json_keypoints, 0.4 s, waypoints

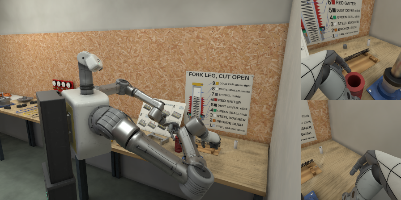R 664 -241 173, 29 41 -86, 82 -57 0, 30, tips 13 19 134, 17 83 135, 7 47 80, -11 44 72. L 683 64 106, 9 -57 -82, -99 -17 0, 43, tips 12 -10 134, 16 -92 135, 6 -47 80, -11 -44 71. Base. Camera -210 -1008 741, 51 82 -26, 85 -53 0
{"right": {"points": [629.7, -290.0, 276.7, 643.6, -226.2, 172.9, 684.5, -254.9, 172.8], "thumb": [13.4, 19.0, 133.7], "index": [16.6, 83.1, 135.0], "middle": [6.9, 47.2, 79.9], "ring": [-10.8, 43.5, 71.5]}, "left": {"points": [671.3, 132.6, 203.5, 651.6, 58.9, 105.7, 713.5, 69.5, 105.4], "thumb": [12.0, -10.2, 133.9], "index": [16.5, -91.7, 135.2], "middle": [6.5, -46.7, 80.0], "ring": [-10.7, -43.6, 71.1]}, "base": [0.0, 0.0, 0.000]}

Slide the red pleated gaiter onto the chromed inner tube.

{"right": {"points": [629.8, -290.1, 276.5, 643.7, -226.3, 172.8, 684.7, -254.9, 172.6], "thumb": [13.4, 18.9, 133.7], "index": [16.6, 83.1, 134.9], "middle": [6.9, 46.8, 79.9], "ring": [-10.8, 43.5, 71.6]}, "left": {"points": [671.8, 129.7, 197.0, 652.8, 56.0, 99.1, 714.1, 66.6, 99.0], "index": [16.5, -90.3, 135.2], "middle": [6.5, -46.7, 80.1], "ring": [-10.7, -43.5, 70.5]}, "base": [-0.1, 0.1, 0.000]}
